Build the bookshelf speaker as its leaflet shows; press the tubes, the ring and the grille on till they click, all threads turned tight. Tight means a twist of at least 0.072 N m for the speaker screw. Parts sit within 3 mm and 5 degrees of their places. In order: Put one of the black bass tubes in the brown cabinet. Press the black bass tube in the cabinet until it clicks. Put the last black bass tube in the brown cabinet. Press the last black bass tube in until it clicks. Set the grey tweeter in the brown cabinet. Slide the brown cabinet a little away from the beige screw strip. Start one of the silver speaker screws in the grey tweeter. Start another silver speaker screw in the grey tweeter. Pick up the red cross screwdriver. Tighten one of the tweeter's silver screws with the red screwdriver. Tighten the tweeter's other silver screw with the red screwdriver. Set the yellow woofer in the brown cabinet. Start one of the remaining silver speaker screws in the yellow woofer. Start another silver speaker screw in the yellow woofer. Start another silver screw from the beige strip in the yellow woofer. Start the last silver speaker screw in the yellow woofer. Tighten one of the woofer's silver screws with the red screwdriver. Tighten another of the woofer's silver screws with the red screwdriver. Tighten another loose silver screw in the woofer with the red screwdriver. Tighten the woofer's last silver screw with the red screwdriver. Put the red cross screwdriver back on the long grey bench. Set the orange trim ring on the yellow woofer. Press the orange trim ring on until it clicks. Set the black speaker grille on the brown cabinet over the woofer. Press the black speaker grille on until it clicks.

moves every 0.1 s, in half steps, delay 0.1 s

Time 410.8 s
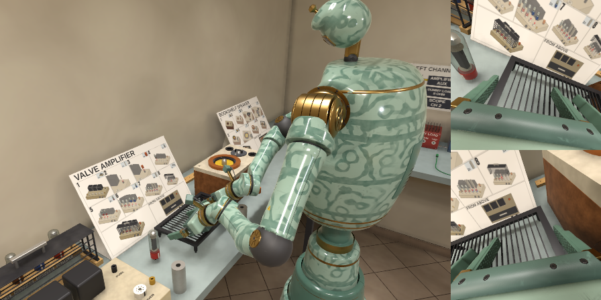C523 R480668516429557541557512581109e557603545 L459669477429557542543488590108e524616390

R498494488 L507496509
R498474488 L507474509
R498448488 L507448509
R498420488 L507422509
R496400488 L507402509
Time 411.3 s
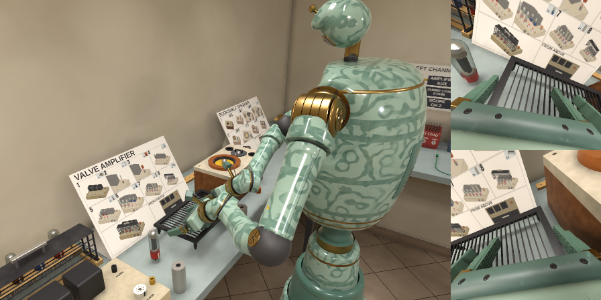C523 R481663515429557541557512581109e556601548 L459664477429557542543488590108e522614389

R497390490496498501500e485462533 L508392511
R499388494e486462530 L510392515
R505392507e494466537 L514394528
R512402526 L521402547
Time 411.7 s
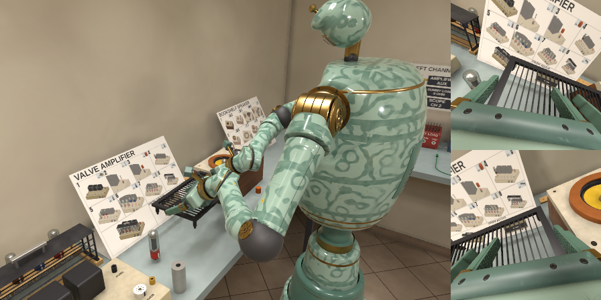C523 R481642516429558541557512581109e554595556 L459643477429558541543488590108e516607385

R520424552 L531426572
R527448573 L539450593
R533470586 L542470605
R536484590 L545484610
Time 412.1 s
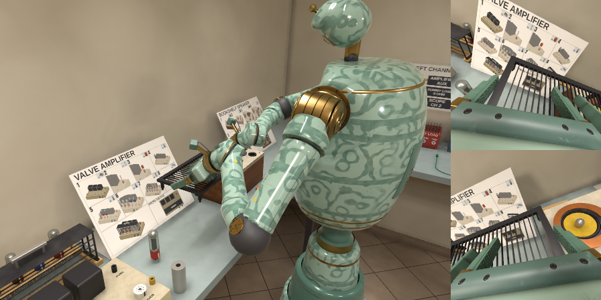C523 R485626528429558541557512581109e558590570 L464627490429558541543488590108e512614398

R536492592e555474585 L545492610
R536496592e561470580 L547498610
R536498592e568470573 L547500610
R536500592e573470568 L547498610
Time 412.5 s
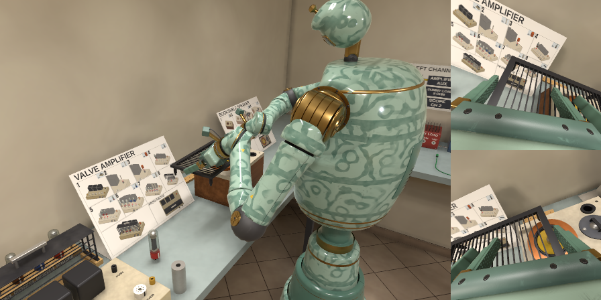C523 R494625550429558541557512581109e571584589 L472626511429557541543488590108e514624423

R536500592e578470561 L547498610
R536500592498498502500e581470554 L547500610
R534498590e582468546 L547500610
R533502586496500503500e581472538 L547502606504502497500
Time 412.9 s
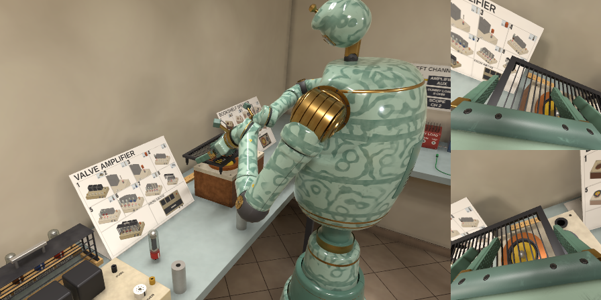C523 R502625571429558541557512581109e588578602 L480626533429557541543488590108e519626446

R529510570 L542510591
R522526549 L535526570
R510536525498498502500 L523536545
R503540504 L514540526
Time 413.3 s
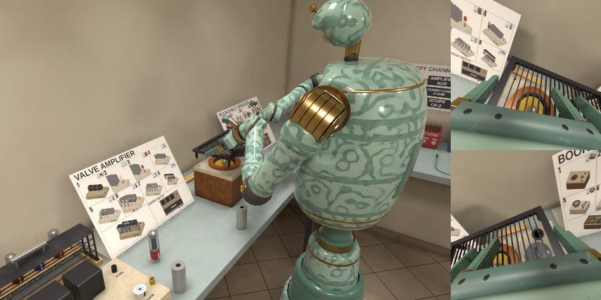C523 R509628589429558541557512581109e603574608 L487629551429557541542488590108e522623461

R499528492 L510526513
L511510508
hold
hold
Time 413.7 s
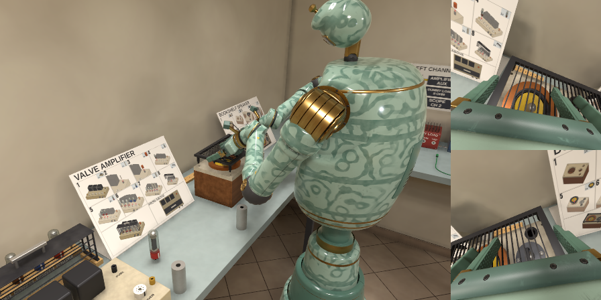C523 R509634591429557541557512581109e604576608 L488635553429557541543488590108e523623461

hold
R496500486
R498502486 L509500507
R500506486494500503500 L511504506
R502508486 L511506506502504500500
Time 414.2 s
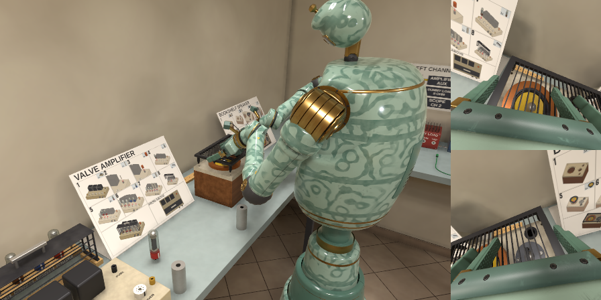C523 R510635591429557541557512581109e604577608 L488636553429557542543488590108e523623461

R502508486496500503500 L511506508
R498508486 L509506509
R496506486 L509506507
R496506486 L509508507
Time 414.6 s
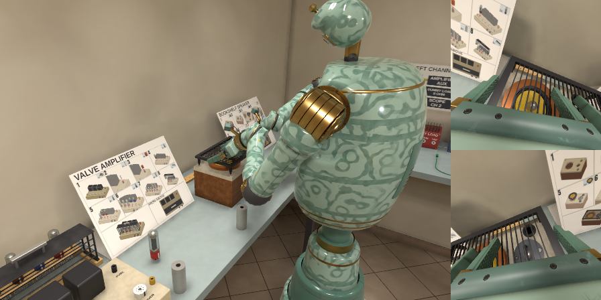C523 R511637591429557542558513581109e604578607 L488638553429557542544489589108e523623460

R496508486 L509508507
R496508486 L507506509
R494508489 L507506509
R494504487 L509504507
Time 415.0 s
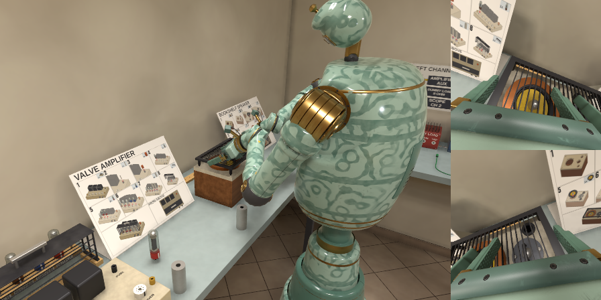C523 R511639591429557542558513580109e604579607 L488640553429557542544489589108e522623460

R496504486 L509504507
hold
L507500509
hold
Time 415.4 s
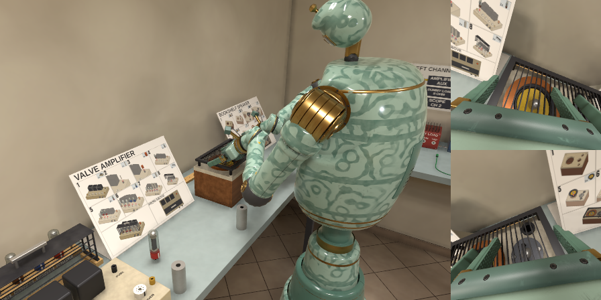C523 R511640591429557542558512581109e604580607 L488641553429557542544489589108e522623459

hold
R502500498498500500500 L500500500502500498500
R507496507500500500500 L495496493500500500500
R507486509 L495488491
R505476505 L497478492
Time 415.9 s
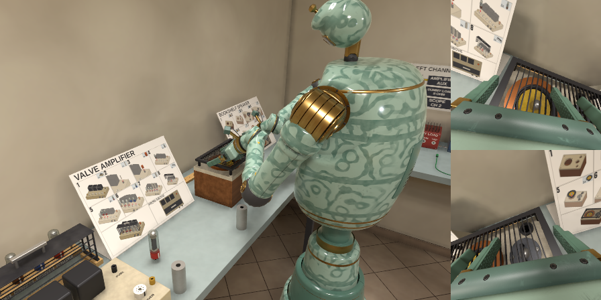C523 R512639592430557543558511581108e605579607 L488640552429557542544490589106e522623459

R502470500 L499472496
R499470496 L504472501
R500482476 L520482513
R502496459e477506493 L534494521
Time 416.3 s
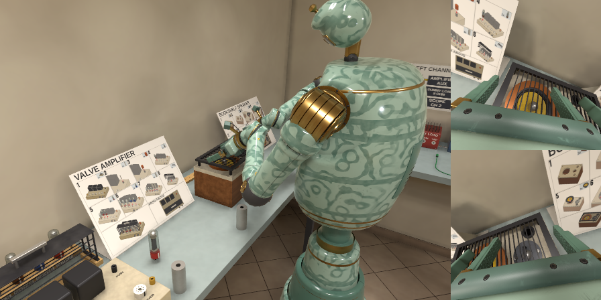C523 R512633592429557542558512581108e606577608 L488635552429557542544489589106e522623459

R503506467 L525504516
R502510488 L509510505
R500512498 L502512500
R500514500 L500514500
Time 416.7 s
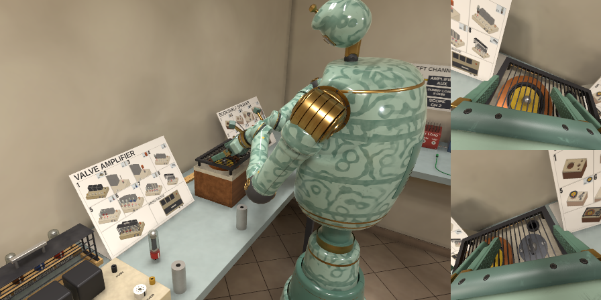C523 R512635586429557542558512581108e603578607 L492636555429557542544489589106e525623463

R502514500 L500514500
R502514500 L500514500
R500520500 L502518500
R500524500 L500524500
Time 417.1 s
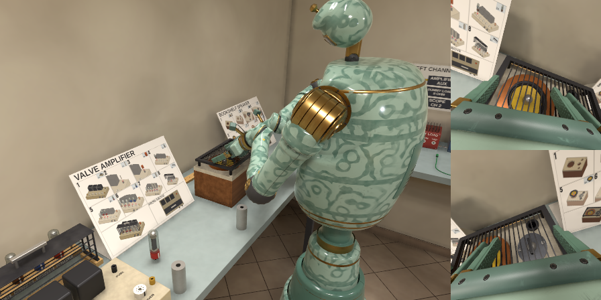C523 R512636586429556543558511581108e603579607 L493638555428556542544490589106e525623462

R500526500 L498526502
R500530500 L498530502
hold
hold
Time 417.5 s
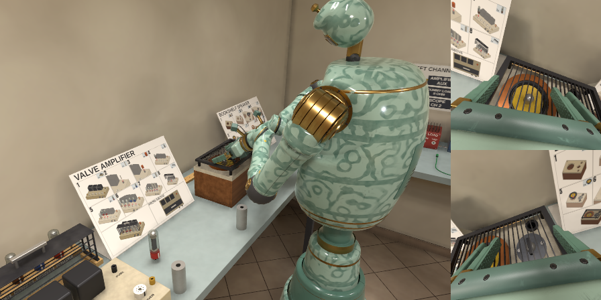C523 R512637586429554545558508581108e602581606 L493638554427554541544493589106e525623462

R500528498 L497528505
hold
hold
R500528500
R500520500 L496522503506500489500
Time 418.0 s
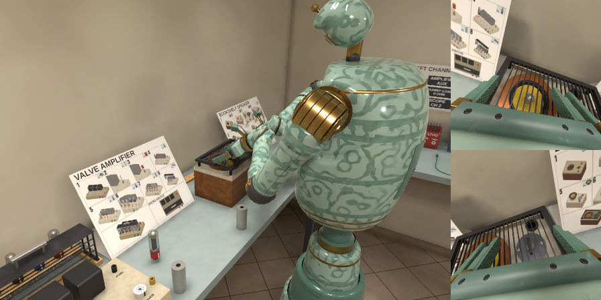C523 R512637586429554546558507581108e602581606 L493638554426554540544494589106e525623463

R504486501494502499500 L498488500503500493500
R507450503500500500500 L497454494502500498500
R518428513502498502500 L491434479502500502500
R542442520 L489446457
